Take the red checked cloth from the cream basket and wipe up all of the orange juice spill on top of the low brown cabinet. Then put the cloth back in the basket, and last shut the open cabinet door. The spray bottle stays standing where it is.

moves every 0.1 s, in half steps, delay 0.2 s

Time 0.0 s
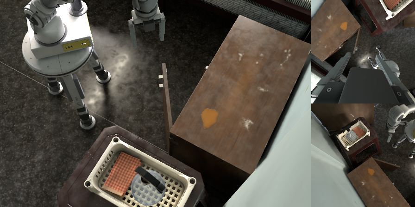C565 R488740419500600500403500474080e423715459

hold
R495508487499496498500
R488522468496490497500
R480536443493484495500
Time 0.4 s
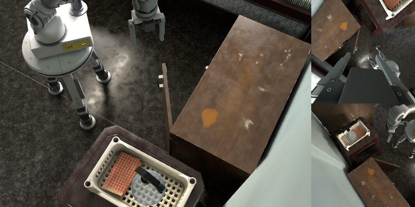C565 R488740419500600500404500473080e422715459

R474548421490478494500
R467558409489474492500
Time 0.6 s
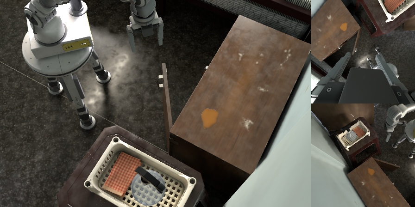C565 R486743415501600498405501469080e421714459

R468560406488474490500
R467560407488474490500
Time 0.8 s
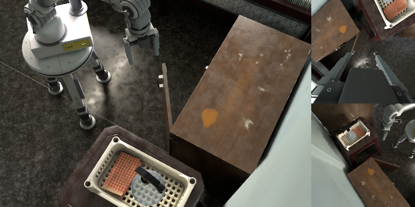C565 R483750404505600494409502459080e414710457

R469558408488474490500
R468560406488474490500
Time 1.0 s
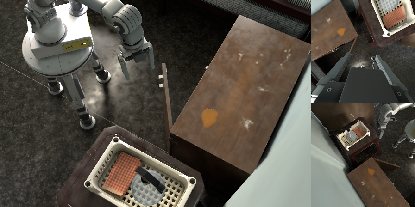C565 R479756394509599491413504450080e410709455

R467558407487474491500
R467558407487472491500
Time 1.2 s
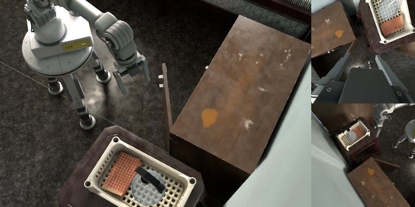C565 R476763383514598488419505442080e407710452

R467558407487472491500
R467558407489474492500
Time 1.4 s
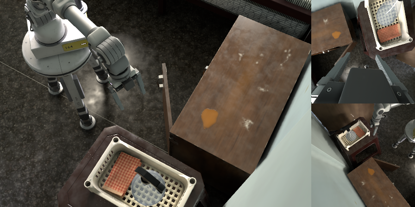C565 R472769374518597485425504433080e405711448

R466556410489474492500
R464558406489478492500
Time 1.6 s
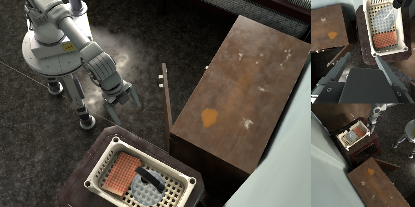C565 R470774366522596484431503428080e404712445

R462556407492482493500
R463556409493484495500
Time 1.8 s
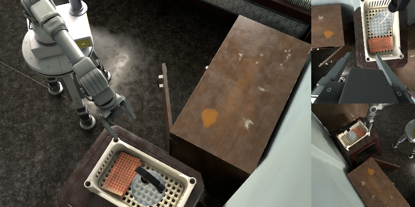C565 R466780357526595483438503422080e402715440

R462554412493486495500
R465548421493488495500
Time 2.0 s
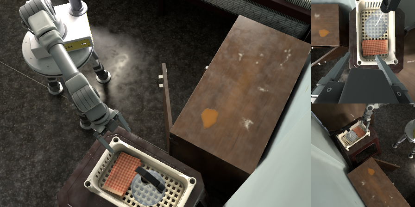C565 R462786347529594482443502418080e400720433

R471538438496490496500
R485524461496494497500
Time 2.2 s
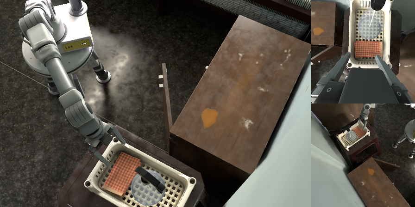C565 R457793336532593481448501414080e397729423

R494510483
hold
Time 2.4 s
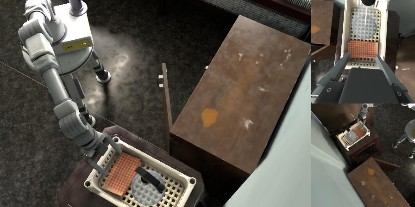C565 R455795332534592481450501413080e397732421

hold
R502504499
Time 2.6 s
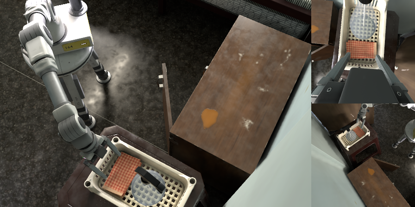C565 R455796330534592481451500413080e397733420

R508518498
R518536495
